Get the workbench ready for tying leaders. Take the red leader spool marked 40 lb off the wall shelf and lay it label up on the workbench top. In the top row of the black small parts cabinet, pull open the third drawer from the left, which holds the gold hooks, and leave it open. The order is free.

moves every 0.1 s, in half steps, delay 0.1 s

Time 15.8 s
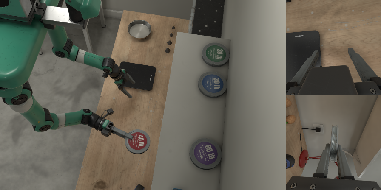C562 R493883396590500456500400500016e395845403 L491925484547588491482500402080e408845499

B462523500
B455528500
B449532500
B445535500
B443536500
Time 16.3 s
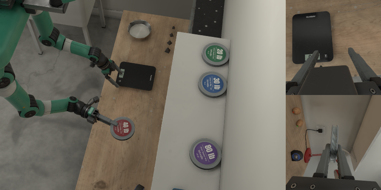C562 R473883414590500456500400500016e377845419 L471925502547588492482500402080e390845515

B443536499
B445535499
B449532500
B453529500
B460525500
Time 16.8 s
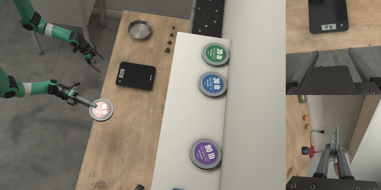C562 R447883437590500456500400500016e352845443 L445925525547588491482500402080e364845539

B468521500
B477515500
B486508500
hold
hold
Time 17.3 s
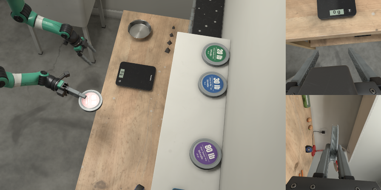C562 R435883448590500455500400500016e338845455 L433926536547588491482500402080e350845551

hold
hold
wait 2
R500504500 L500504500
R500512500e500512500 L500512500e500512500
R500522500e500524500 L500522500e500524500
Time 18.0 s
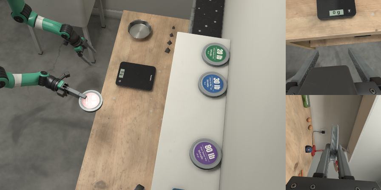C562 R436883448590500456500400500016e338845455 L434926536547588491482500402080e351845551

R500536500e498538498 L500536500e498538500
R500548500e500548500 L500548500e500548500
R500560500e504554502 L500560500e502554500
R500566500e509556505 L500568500e504558500
R500568500e509558505 L500568500e504558500
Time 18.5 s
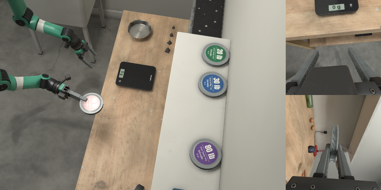C562 R436891448590500456500400500016e338852455 L434934536547588491482500402080e351852551

R500564500e504558502 L500564500e502558500
R500560500e502558500 L500560500e500558500
R500558500e500558500 L500558500e500558500
R500556500e498558500 L500556500e500558500
R500558500e500558500 L500558500e500558500
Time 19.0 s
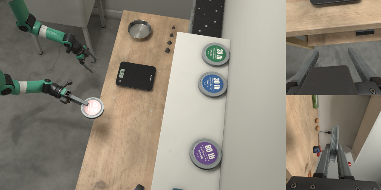C562 R435904448590500456500400500016e339863456 L434946536547588491482500402080e351863551

R500556500e498558500 L500556500e500558500
R500558500e500558500 L500558500e500558500
R500556500e498558500 L502556500e500558500
R500558500e500558500 L500558500e500558500
R500556500e498558500 L500556500e500558500
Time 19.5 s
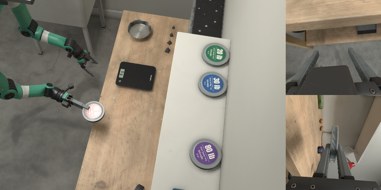C562 R435915448590500456500400500016e339874456 L434958536547588491482500402080e351874551

R500556500e500558500 L500556500e500558500
R500558500e500558500 L500558500e500558500
R500558500e500558500 L500558500e500558500
R500560500e502558500 L500560500e500558500
R502556500e500558500 L500556500e500558500
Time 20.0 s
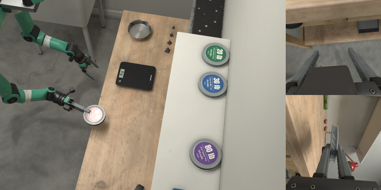C562 R435926448590500456500400500016e339885456 L434969536547588491482500402080e351886551

R500558500e500558500 L500558500e500558500
R500556500e500558500 L500556500e500558500
R500558500e500558500 L500558500e500558500
R500554500e496558498 L500554500e498558500
R500548500e491560495 L500548500e496558500
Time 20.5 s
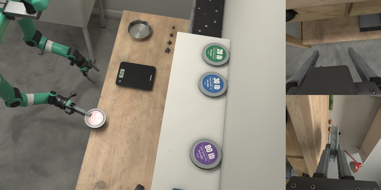C562 R435937448590500456500400500016e339896456 L434980536547588491482500402080e351897551

R500538500e489552495 L500538500e494550501
R500524500e491536495 L500526500e496536500
hold
hold
hold
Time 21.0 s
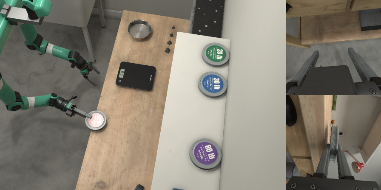C562 R436943448590500455500400500016e338905455 L434986536547588491482500402080e350906551

R500502500
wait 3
R498504500
R496508500
R496510500
R496512500
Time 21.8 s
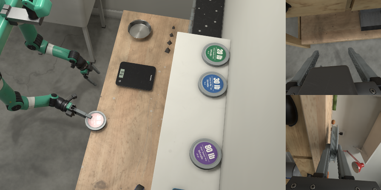C562 R435944448590500456500400500016e338906455 L434986536547588491482500402080e350906551

R496512500
R498514500
R498514500
R500514500
R500514500
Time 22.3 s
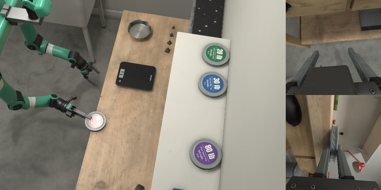C562 R435946448590500456500400500016e340905456 L434986536547588491482500402080e350906551

R500514500
R500500500
hold
hold
hold
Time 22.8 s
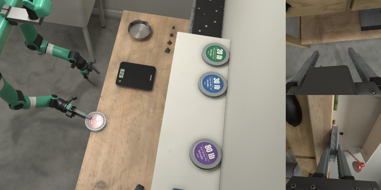C562 R435947448590499455499400500016e341905457 L434986536547588491482500402080e350906551

hold
hold
R500500500500500500522
hold
hold
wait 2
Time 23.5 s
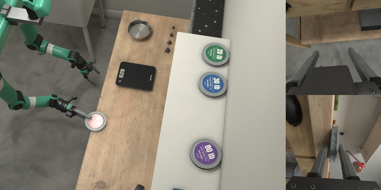C562 R435947448590500456500400500036e340905456 L434986536547588491482500402080e350906551

hold
R496500500 L500496500498498498500
R483500508 L500478496493494495500
R467500515 L499454492485490491500
R448496525500500502500 L497430488477484488500
R442492528503500506500 L497412486470480485500
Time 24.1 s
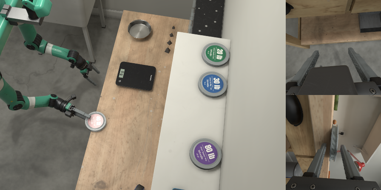C562 R433947449590500455500400500038e339905456 L434983535549587490484497401080e348906551

R454480519508500517500 L494400484466476481500
R475472509513500529500 L494390484464476479500
R496468500515500531500 L496386484464476479500
R512470497515498527500 L501382486462476480500
R527478491 L507380487462474480500
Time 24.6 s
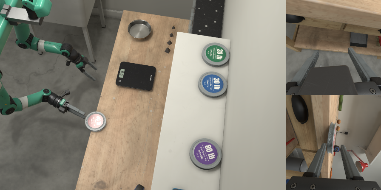C562 R425943452588513455512401494038e328905449 L433965533561577481497477403080e336904553

R540486482 L511378487460474480500
R552494475 L515378488460474480500
R560496472 L521380490460476480500
R563498470 L529382489460476480500
R563500468 L535386490458476480500
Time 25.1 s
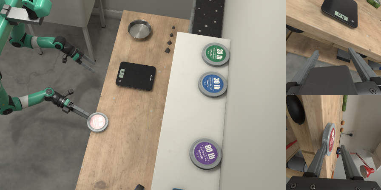C562 R433941449588521457519402490038e328906450 L435941530574562474509453412080e329902553

R559500470 L545390491458476480500
R554500473 L553396491458478480500
R544500478 L563402492458478482500
R532498483 L569408491458480482500
R512488495 L578412492456480482500
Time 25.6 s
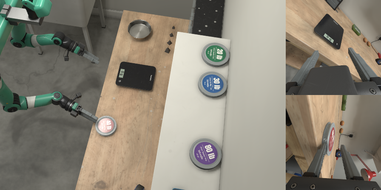C562 R444941443588521457518402491038e336906453 L443921529585545472514429431080e331903553

R492476505 L584416492456480482500
R481454510 L588420491456482482500
R479434510 L590420493456482482500
R481412508 L592424495456482482500
R483402508 L592426495456482484500
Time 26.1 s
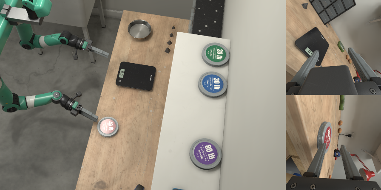C562 R444935443588521457519402490038e334906453 L459904527593526473512411456080e344905552

R485400508 L592428497456484484500
R486408505 L590428497458486484500
R488422505 L584434498460486484500
R492438505 L574442499464488485500
R494460503 L562452500471490489500
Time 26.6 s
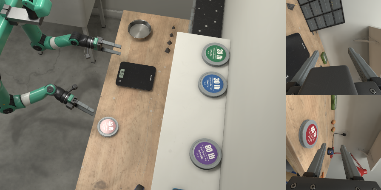C562 R441917445588521457519402490038e329906451 L477890526597509478506401484080e360905549

L548462501477494490500
L530476501485496493500
hold
hold
hold
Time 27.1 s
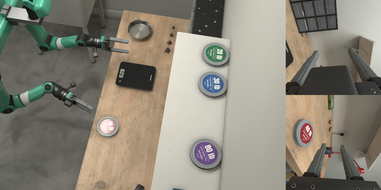C562 R440912445588521457519402490038e329906451 L486883526598500482500400500080e369904548

hold
hold
B503503500
B509509500
L502498502 B518518500
B528527501
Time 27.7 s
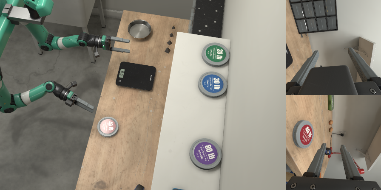C562 R443912447588521457519402491038e331906452 L489884528598500482500400500080e370904549

B536535501
R504498502 B541540501
B545544501
B546545501
B546545501
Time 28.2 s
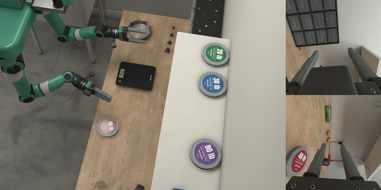C562 R467912463588521457519402491038e353906467 L513883545598500482500400500080e392904564

B543542501
B539538501
B532532500
B524524500
B515515500
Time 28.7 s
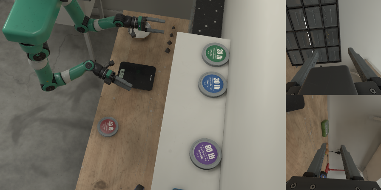C562 R491912480588521457518402491038e379906484 L537883562598499483499400500080e417904581

B507506500
hold
hold
hold
hold
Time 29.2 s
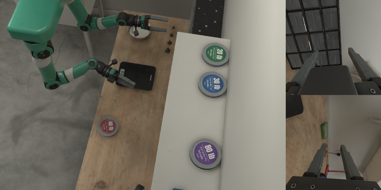C562 R494912482588521457519402491038e383906487 L540883563598500483500400500080e422904584

hold
L524500494500500500460
L551500485500500500460
L580498476500500500460
L598496473
